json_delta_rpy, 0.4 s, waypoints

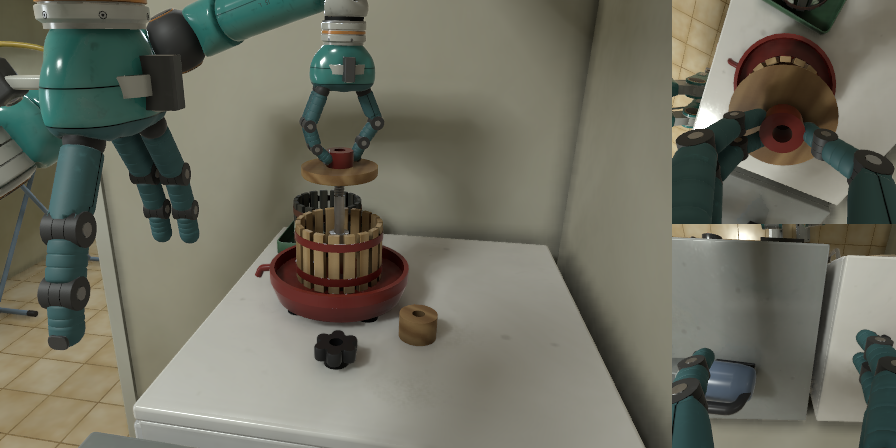R 435 -62 251, 0 0 -100, 0 100 0, 126, tips 0 -75 146, 12 74 147, -12 74 147. L 534 371 236, -2 1 -100, 95 32 -2, 28, tips 0 23 144, 12 -23 147, -12 -22 146. Base. Camera 605 -362 394, -10 93 -34, 99 10 0

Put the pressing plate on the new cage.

{"right": {"position": {"x": -0.2, "y": -0.1, "z": 0.1}}, "left": {"position": {"x": 0.0, "y": -0.2, "z": -31.5}, "grip": 0.11, "thumb": {"thumb_x": 0.0, "thumb_y": -33.2, "thumb_z": -17.5}, "index": {"index_x": 0.0, "index_y": 29.1, "index_z": -12.0}, "middle": {"middle_x": 0.0, "middle_y": 27.0, "middle_z": -10.9}}}
